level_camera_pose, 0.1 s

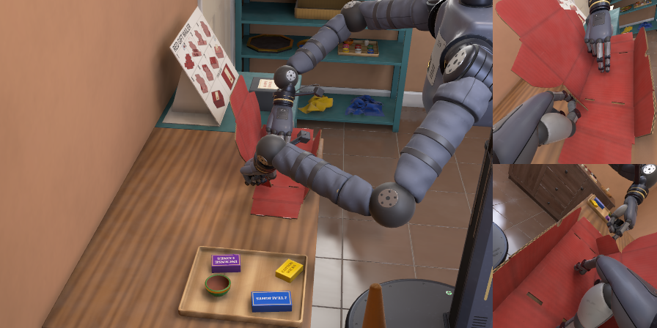R 111 948 1661, -6 100 -2, -10 -3 -99, 96, tips 15 -10 123, 23 105 125, 6 104 125, -10 40 66, -22 39 60. L 59 916 1414, 20 97 13, 50 1 -86, 0, tips 33 -78 95, 28 -109 122, 5 -40 64, -10 -37 59, -22 -38 55. Base. Camera 1763, 0 51 86, 100 0 0
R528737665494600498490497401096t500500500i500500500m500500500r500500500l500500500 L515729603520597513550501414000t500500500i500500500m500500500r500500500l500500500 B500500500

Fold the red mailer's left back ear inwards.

R528739666495600499489499401084t503504501m499497501 L520726610540592499557475422000i502499500r500500499
